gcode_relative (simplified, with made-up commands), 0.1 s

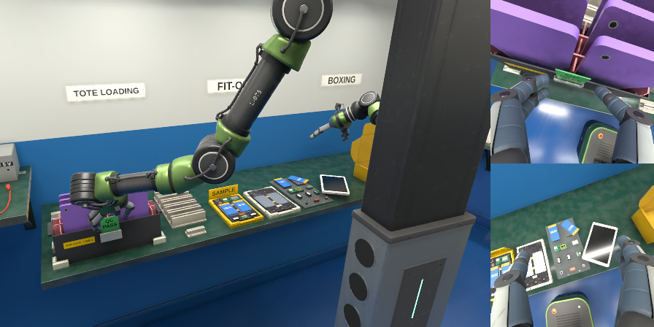R 556 -242 1118, 65 -4 -76, -13 -99 -5, 126, tips 0 -75 146, 12 74 147, -12 74 147. L 423 636 959, 54 9 -83, 28 -96 8, 69, tips 0 44 145, 12 -42 147, -12 -42 147. Base. Camera -604 619 1542, 86 -36 -37, -37 -93 3

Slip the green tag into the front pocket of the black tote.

T2 G91 G1 X-9.4 Y-11.0 Z7.9 A-0.1 B0.1 C3.0 S69.2
